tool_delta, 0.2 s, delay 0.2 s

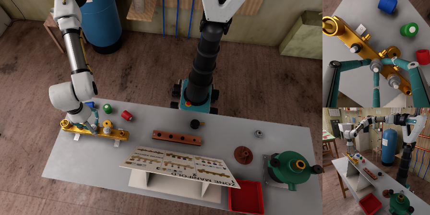R -322 856 327, 1 100 -1, 100 0 7, 26, tips 0 -19 198, 17 10 199, -17 10 199. Base. Camera 947, -1 89 45, 100 2 0

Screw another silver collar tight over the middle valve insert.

R500500500501500617486t500522493i470483487m529483487 B500500500
